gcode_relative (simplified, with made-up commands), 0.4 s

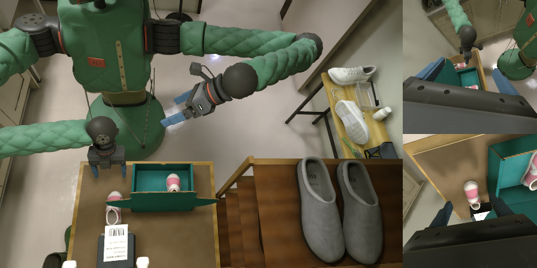R 602 4 149, 38 -2 -92, 6 100 1, 84. L 531 217 460, 0 -76 -65, -82 38 -43, 110. Base. Camera 910 151 1133, -40 18 -90, 13 98 14

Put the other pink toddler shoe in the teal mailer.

T1 G91 G1 X48.8 Y-1.7 Z-54.4 A0.0 B-0.9 C1.0 S83.8
